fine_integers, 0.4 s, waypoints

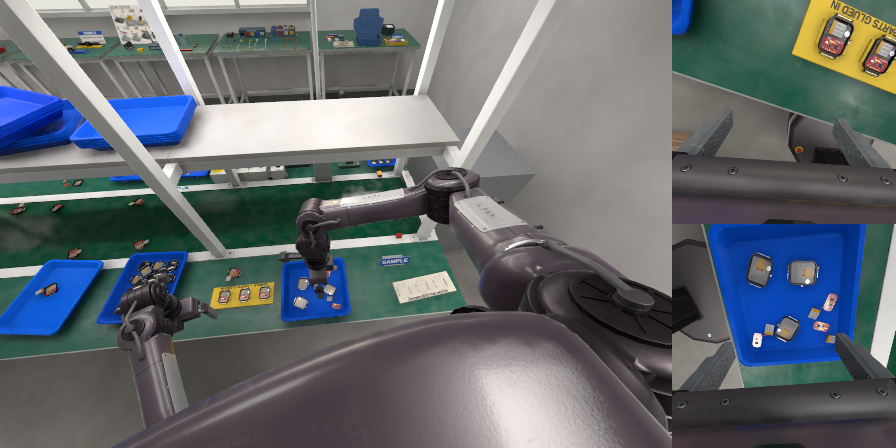R 407 -76 145, 0 0 -100, 97 -25 0, 110. L 420 322 107, 0 0 -100, 0 -100 0, 110. Base. Camera 123 -26 826, 55 -21 -81, -35 -94 0
40690,-7585,14450,24795,19244,35,11000,41979,32179,10684,-31407,3,21,11000,0,0,0

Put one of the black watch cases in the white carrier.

40615,-8882,10114,22490,21899,-17,7000,42018,32212,10650,-31407,2,14,11000,4,1,0
